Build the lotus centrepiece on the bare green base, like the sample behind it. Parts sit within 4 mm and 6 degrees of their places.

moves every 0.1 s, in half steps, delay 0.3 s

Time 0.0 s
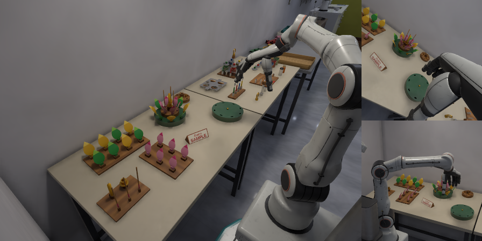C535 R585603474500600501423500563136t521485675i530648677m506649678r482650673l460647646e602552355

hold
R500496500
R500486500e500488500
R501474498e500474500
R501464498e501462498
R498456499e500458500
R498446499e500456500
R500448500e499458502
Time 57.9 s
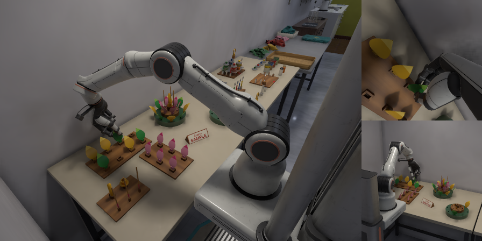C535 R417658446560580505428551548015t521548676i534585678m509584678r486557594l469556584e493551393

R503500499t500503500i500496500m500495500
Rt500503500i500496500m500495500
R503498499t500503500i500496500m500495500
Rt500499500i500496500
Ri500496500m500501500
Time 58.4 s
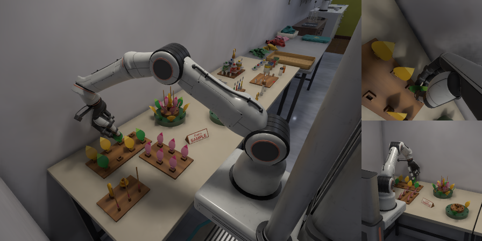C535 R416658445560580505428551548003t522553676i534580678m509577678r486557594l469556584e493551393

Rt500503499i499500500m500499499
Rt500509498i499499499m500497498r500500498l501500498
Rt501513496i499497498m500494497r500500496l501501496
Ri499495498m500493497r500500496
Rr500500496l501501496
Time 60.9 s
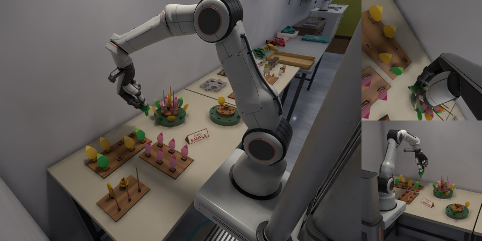C535 R455623458558582505427549548000t522555676i533576677m509574678r486560580l469559573e525520388

R608498557
R602498559
R600498564t500510497r499501499
R598498567502500501500
R593498572
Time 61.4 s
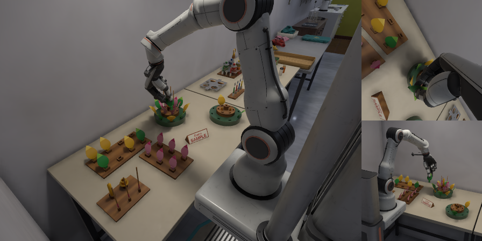C535 R484623472557582506426547549000t522555676i533576677m509574678r486560580l469559573e540514387

R591498575
R587498580503502499500
R584498585
R580502583504500502500
R577508581
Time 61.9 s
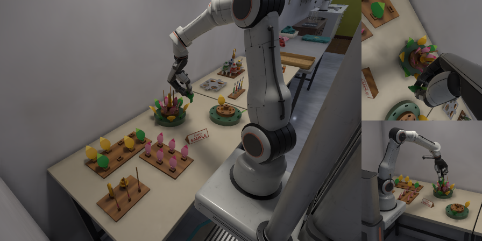C535 R510623491556583506426546549000t522555676i533576677m509574678r485561580l469559573e547514392

R573520577
R566534569503500499500
R553552558
R542566545
R526574527
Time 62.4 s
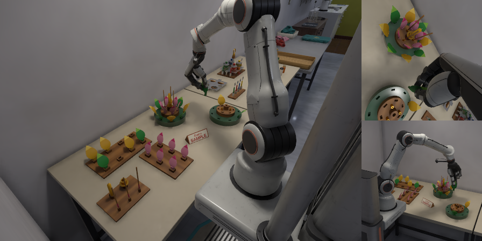C535 R531625514555583506426545550000t522555676i533576677m509574678r485561580l469559573e550519405

R515574515
R504560505
R501546498
R497524496504500502500
hold
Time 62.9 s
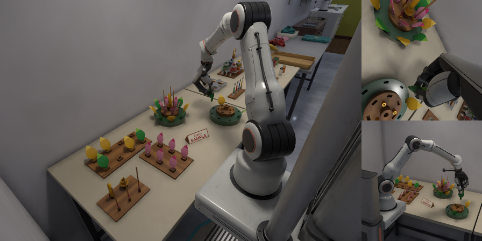C535 R542642525555583506426545551000t522555676i533576677m509574678r485561580l469559573e552528418

hold
Rt499511497i499497499
hold
hold
R500498496
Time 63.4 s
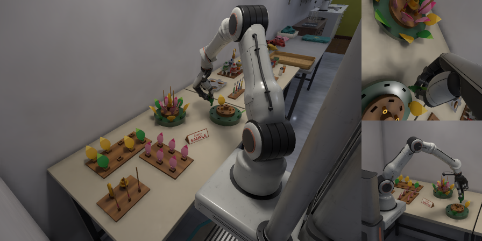C535 R542649525555583507426544551000t522555676i533576677m509574678r485561580l469559573e552529419

R498498495
hold
R499496497
hold
hold
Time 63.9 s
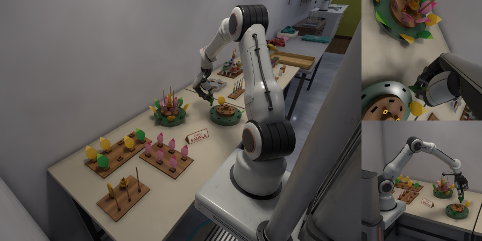C535 R541649525555583508426544551000t521556676i533576678m509574678r485561580l469559573e551529419

R502498496498498499500
R504500493496496498500
R505500491496496500500
R506500489496496500500
R507500490495496497500
R506500492495496497500
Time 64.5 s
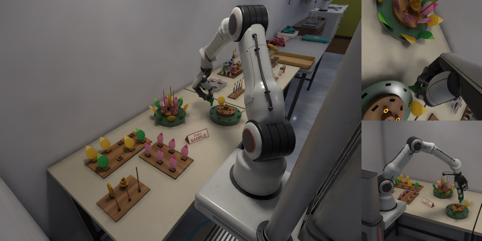C535 R542649524555583507426545549000t521556676i533576678m509574678r485561580l469559573e551529419

R505500491494496499500
R505498491494496499500
R505500491496496498500
R504504497
R503506499
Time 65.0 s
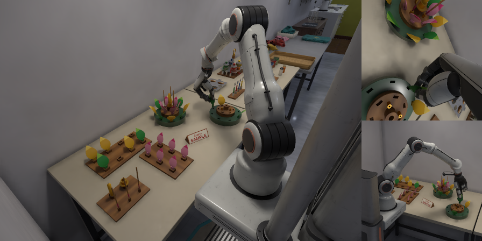C535 R543650522556583505424549543000t521556676i533576678m509574678r485561580l469559573e552530420

R502506501
R502504501
R502504501
R502506501
R502506501
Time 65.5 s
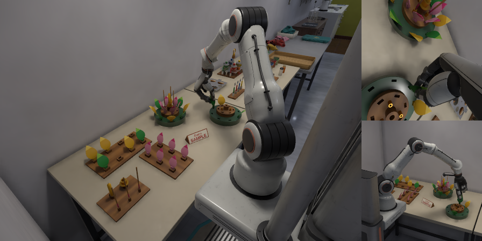C535 R544651522557582505424550542000t521556676i533576678m509574678r485561580l469559573e552530421

R503506499
R502508496
R500508496
R497508496
R499508497500500500500
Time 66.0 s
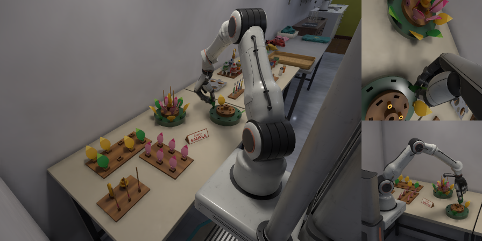C535 R544653523557582505424550542000t521556676i533576678m509574678r485561580l469559573e552532422

Rt498510497
hold
hold
Rt499506498i500498499m500496498
R498498499t500501500i500499500m500499500
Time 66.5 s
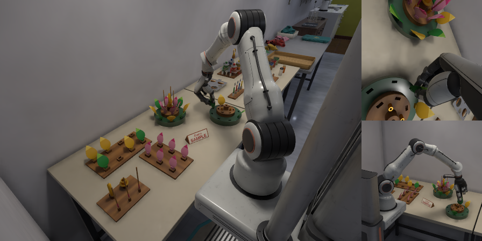C535 R544656523557582505424550542000t521555676i533576678m509574678r485561580l469559573e552532423

Rt500499500i500501500m500501500
R498498499t500499500i500502500m500502500
Rt500498500i500503500m500502500
Rt500498500i500503500m500503500
Rt500494500i500506500m500508500r500499502l501498503
Rt500496500m500508500r501495505l501497504
Rr500497509l501497508
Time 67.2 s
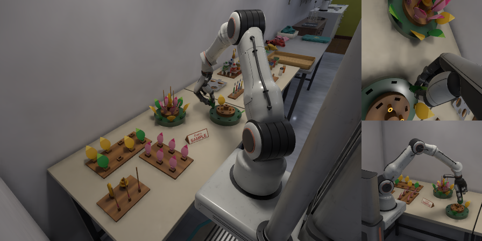C535 R544656523557582505424550542002t521553677i533578678m509576678r485561580l469559573e551533423

R498496499r500499505l500499505
R494486503r500500504l501500503
R486474509r500500503l501500502
R479462514l501500502
R475456516r500500503l500500502
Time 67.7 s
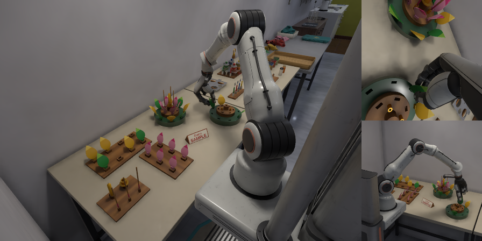C535 R544656523557582505424550542014t521549677i533584678m509585678r486557588l469556580e551533423

R479440514r500500503l500500503
R484422505t500497500i500503501m500503500r500500503
R483408493
R479406480i500503500l501500501
R467408464
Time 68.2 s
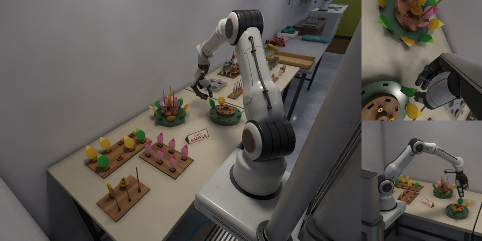C535 R538645527557582505424550542014t521548677i533584678m509585678r486557591l469556582e550532423

R454420451
R441438435499502497500
R433458422
R426476413501502498500
R423488410
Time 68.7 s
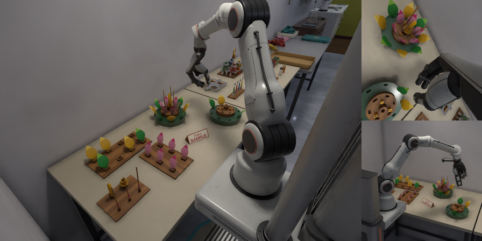C535 R529620519557582506424549542020t521546677i533587678m509587678r486557593l470556585e548522409

R421496409498502499500
R419498410498502499500
R415500412
R412500418500502500500
R410498421
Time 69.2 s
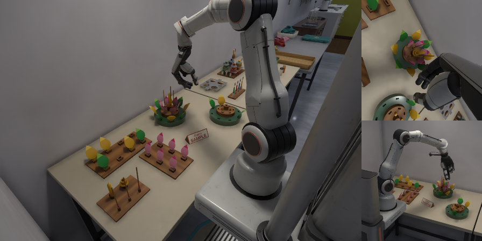C535 R511616498558581506425550543020t521546677i533587678m509588678r486557593l470556585e545516397

R407500424
R404498429499502502500
R404500433500502500500
R399500435500502500500
R398500441
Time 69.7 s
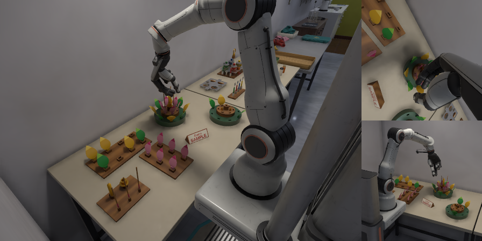C535 R486616476558581506426550544020t521546677i533587678m509588678r486557593l470556585e540514388

R395498447
R393498450500502500500
R393500455
R393502459
R396510461
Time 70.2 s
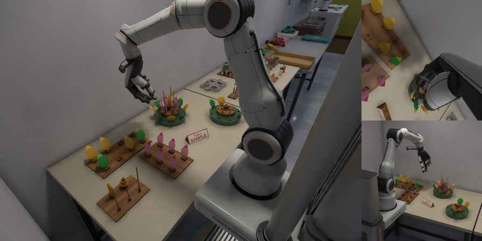C535 R458616459559581505427551546020t521546677i533587678m509588678r486557593l470556585e528519388

R401522464
R415540469502502501500
R425558472
R441574478
R459580487
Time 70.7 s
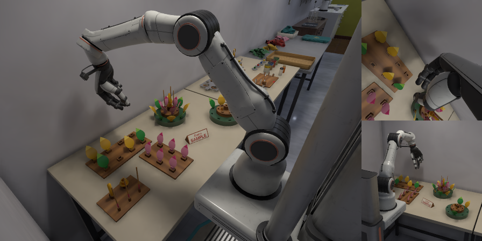C535 R429618448560580505428551546020t521546677i533587678m509588678r486557593l470556585e509531389

R473586490
R482584495
R492582498
R498576499
R502562501
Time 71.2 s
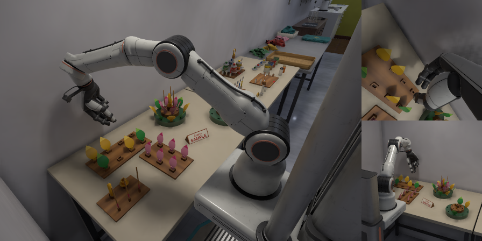C535 R414638442560580505429551547020t521546677i533587678m509588678r486557593l470556585e495546390

R504544502
R504522502
hold
hold
hold
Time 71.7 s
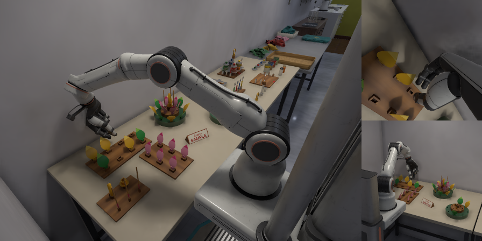C535 R412656441560580505428551547021t521546677i533587678m509588678r486557593l470556585e491553391

hold
hold
R504498502
R505498503
hold
hold
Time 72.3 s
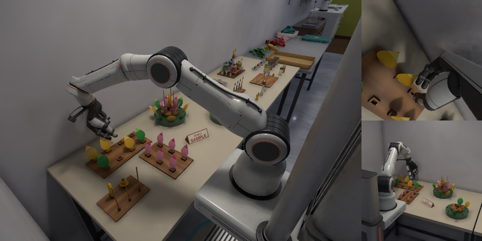C535 R412657441560580505428551547021t521546677i533587678m509588678r486557593l470556585e491553391

hold
R492498485
R482500470
R477502458
R477504458t500504500i500498500m500497500
R479502462t500506500i500496500m500494500
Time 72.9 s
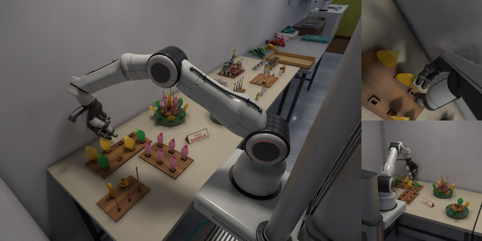C535 R411657440559580505428551547021t521546677i533587678m509588678r486557593l470556585e490554390

R485502469t500506500
R493500483t500505500i500496500m500494500
Rt500505500i500496500m500494500
Rt500505500i500496500m500494500
Rt500505500i500495500m500494500
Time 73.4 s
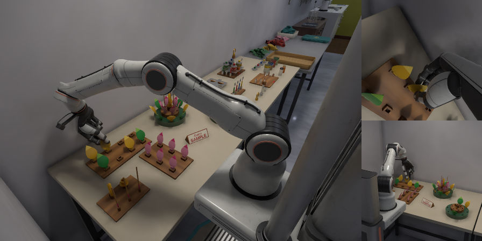C535 R405658430560580505428551547011t521551677i533584678m509583678r486557593l470556585e487557387

Rt500500499i500495500
Rt500500499i500495500m500499499
Rt500503499m500497499
Rt500508498i500499499m500496498r500500499l500500499
Rt501513497i499498499m500494498r500500496l500500496
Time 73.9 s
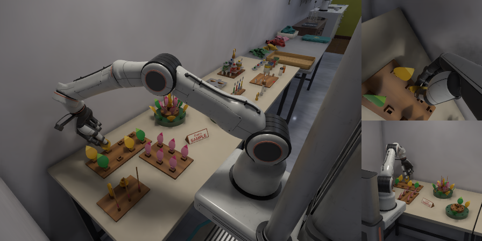C535 R405658430560580505428551547001t521555677i533578678m509576679r486557593l470556585e487557387

Rt501516496i499496498m499493497l501500496
R502496501t501514496r500500496l501501496
R502484501m499492496r500500496l501501496
R502468501r500500496
R502450501500500500500r500501496l501501497
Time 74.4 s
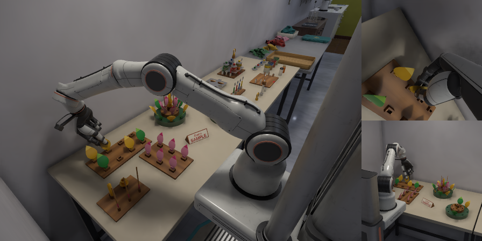C535 R405658430560580505428551547000t521556677i533576678m509575679r486557590l470556581e487557387

R506440501r500501496l500501497
R520426504500506500500
R540418510500514500500r500501496l500501497
R568430518500522500500
R589448524500528500500
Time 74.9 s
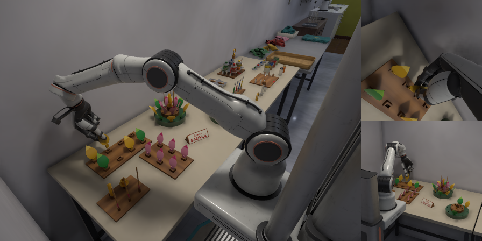C535 R405649430560580505428551547000t522557677i534577678m509575679r486558585l470557576e489553386

R605468528501532498500r499502498l500501498
R613482530499536497500
R617492530499538497500
R619496531501538498500
R621498532501538498500
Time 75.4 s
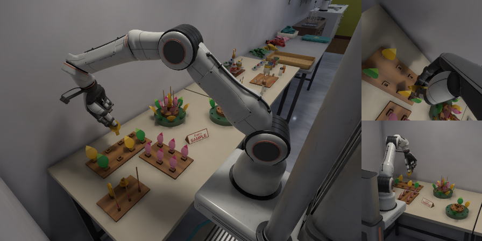C535 R423633434558581493439549562000t522557677i534577678m509575679r486559581l469559573e502536386

R620500534501538498500
R619500536501538498500
R621500537501538498500
R620498538502538496500
R617498539502536496500
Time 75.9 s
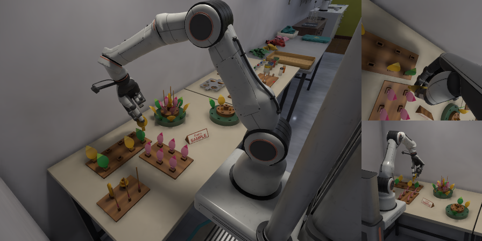C535 R454633442552581473464549579000t522557677i534577678m509575679r486560580l469559572e520523388

R619500540502538496500
R618500542501538498500
R620500543501538498500
R617500544502538496500
R616500545502538496500
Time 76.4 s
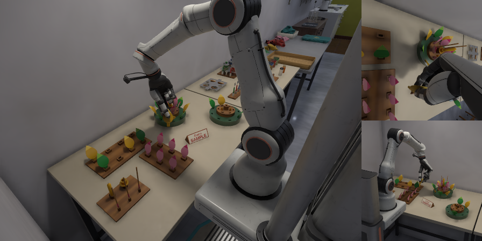C535 R485633452539582457494549587000t522557677i534577678m509575679r486560580l469559572e534516389

R613500548502538496500
R614500549502538496500
R615500552502538496500
R613500555502538496500
R611500556502538496500
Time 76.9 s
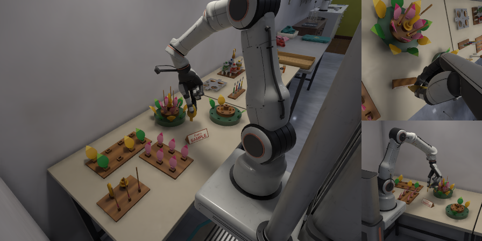C535 R514633463521582446526548584000t522557677i534577678m509575679r486560580l469559572e545514392

R607500559502538496500
R607500563502538496500
R604500564502538496500
R604500564502540496500
R602500563502540496500
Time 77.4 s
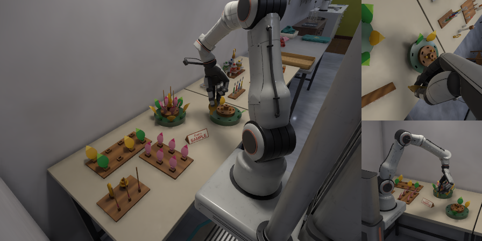C535 R543633478501582443554548569000t522557677i534577678m509575679r486560580l469559572e553517401

R601502565502538496500
R599504561502536496500
R597510560500536496500
R589520554501534498500
R580532549501530498500
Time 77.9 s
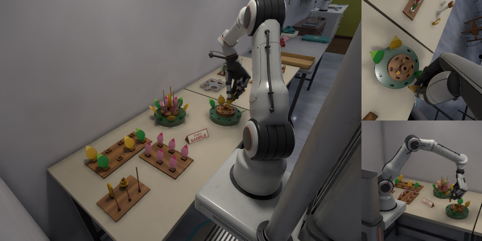C535 R569633496481582447576546545000t522557677i534577678m509575679r486560580l469559572e562525416

R562546537501524498500
R542558524502518496500
R521556511
R507542504503502499500
R498520499
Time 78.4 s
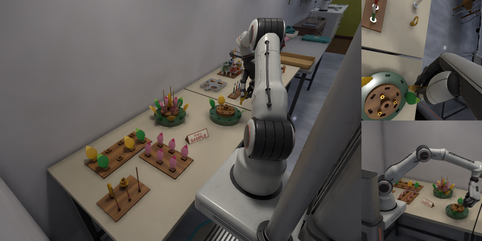C535 R591640511467582454587546520000t522557677i534577678m509575679r486560580l469559572e572541431

hold
R499498497
hold
hold
Ri498494497r500501499
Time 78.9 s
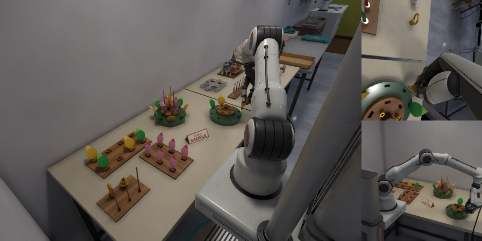C535 R594649513466583456588545516000t522557677i534577678m509575679r486560580l469559572e574546435

R497498496
R496498495
hold
hold
hold
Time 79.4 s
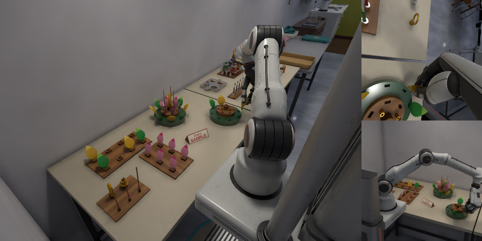C535 R594649513466583456588545517000t522557677i533577677m509575679r486561579l469559572e574546434

R498498499
R494500499499498502500
R491500500499496502500
R488500501499496502500
R488500501501496503500
R489500499500496504500
R491500500500496504500
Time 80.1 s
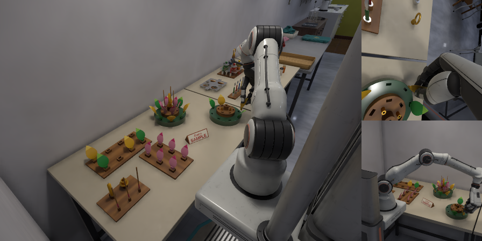C535 R593649513466583455587545518000t522557677i533577677m509575679r486561579l469559572e574546435

R491500500499496502500
R492502498
R496504495502498501500
R501506494
R503504495500500500500i499495498
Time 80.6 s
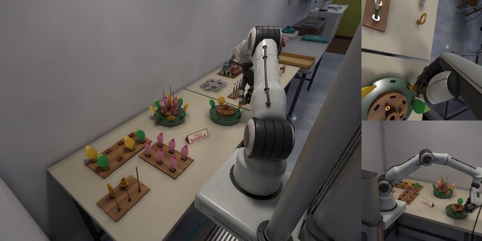C535 R590650514466581453585548521000t522557677i533577677m509575679r486561579l469559572e573546435

R500504496
R500506496
R501506494
R501506494
R500506496
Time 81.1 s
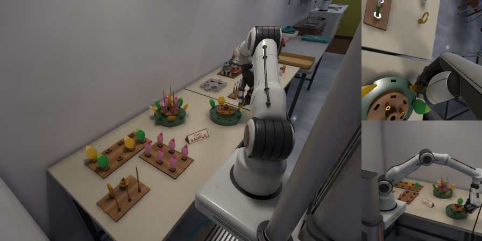C535 R590651513466581453585548521000t522557677i533577677m509575679r486561579l469559572e573546435

R499508497
R498510499
R498510499
R499508497
hold
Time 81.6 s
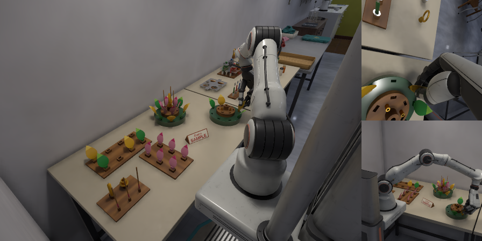C535 R590654513466581453585548522000t522557677i533577677m509575679r486561579l469559572e573547435

R499498497
hold
hold
hold
hold
